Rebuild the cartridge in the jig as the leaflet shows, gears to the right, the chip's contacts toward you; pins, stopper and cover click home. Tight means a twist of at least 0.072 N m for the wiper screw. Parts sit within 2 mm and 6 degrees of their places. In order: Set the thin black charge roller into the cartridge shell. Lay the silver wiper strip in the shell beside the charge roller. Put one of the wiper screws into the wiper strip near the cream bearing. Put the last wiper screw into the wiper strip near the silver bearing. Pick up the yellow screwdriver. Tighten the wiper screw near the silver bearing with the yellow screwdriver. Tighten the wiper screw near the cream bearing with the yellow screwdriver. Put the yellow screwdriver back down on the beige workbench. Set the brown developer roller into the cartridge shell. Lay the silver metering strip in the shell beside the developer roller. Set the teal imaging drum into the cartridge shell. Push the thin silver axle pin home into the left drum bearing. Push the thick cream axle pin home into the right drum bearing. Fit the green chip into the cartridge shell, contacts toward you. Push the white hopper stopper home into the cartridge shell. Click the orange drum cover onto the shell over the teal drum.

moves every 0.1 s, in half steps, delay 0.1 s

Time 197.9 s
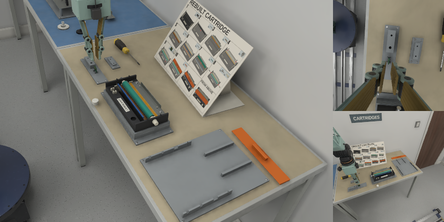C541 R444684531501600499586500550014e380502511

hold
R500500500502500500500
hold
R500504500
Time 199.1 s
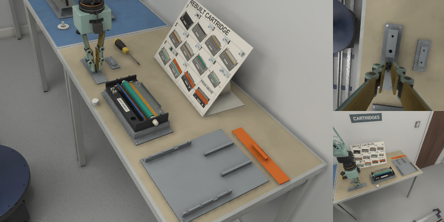C541 R444697531500600500586500552014e390508514

hold
hold
hold
hold
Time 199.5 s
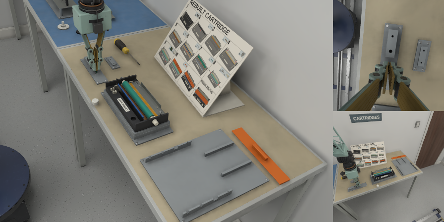C541 R444697531500600500586500552002e390508514

hold
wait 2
R500472500
R501444496
R507416485
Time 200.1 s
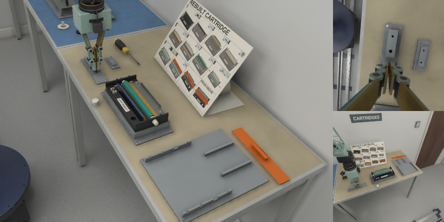C541 R444695531500600500586500552001e389507513

R519414469
R535434434
R554468403
R564494385
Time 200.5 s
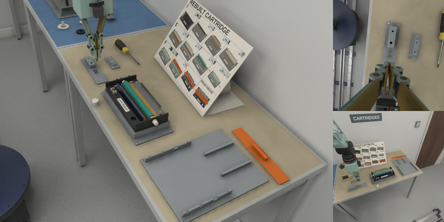C541 R447678524500600501586499552001e377500506

R567500381
R564504383
R558506392
R544518419
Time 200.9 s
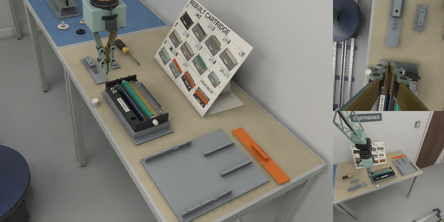C541 R461677500498600503586500552001e385503493

R527528449
R513520476
R504506491
hold
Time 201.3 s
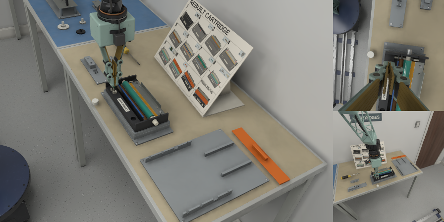C541 R468681488499600502586500552001e391507487

R500502500
hold
hold
hold
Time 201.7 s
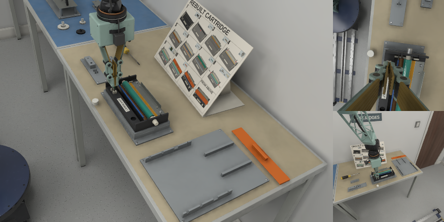C541 R468681488500600500586500552001e391506488

hold
R500502500
hold
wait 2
R500508500
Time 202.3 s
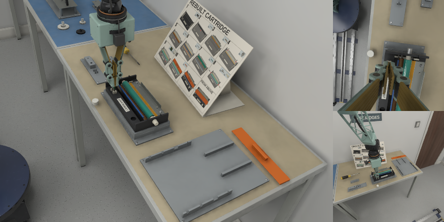C541 R468681488500600500586500552001e391507488

R500516500
R502522500
R500518502
R500512502
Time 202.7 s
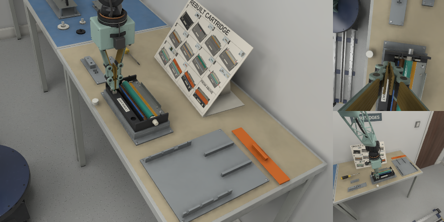C541 R468685488499600500586500552001e394508488

hold
R500502500
hold
R500502500500500500510
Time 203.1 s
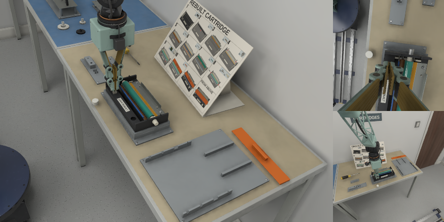C541 R468685488500600501586500552001e394508488

R500502500498500500507
hold
hold
hold
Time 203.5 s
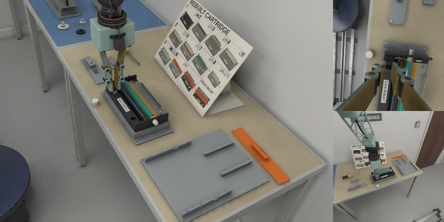C541 R468686488500600500586500552013e395508488

hold
hold
hold
hold
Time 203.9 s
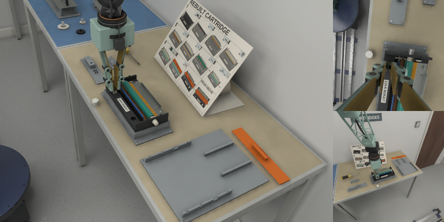C541 R468685488500600500586500552013e394508488

R496482499500510500500
R490466498500526500523
R481466494500548500500
R475480493500568500500
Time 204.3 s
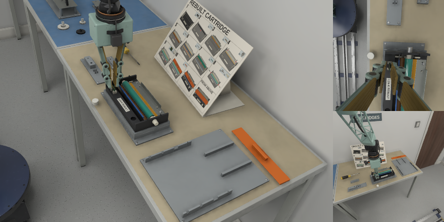C541 R466681488500600500592500540017e391507488

R473490492500578500500
R471494492500580500500
R471500492502580500500
R471502492502580502500
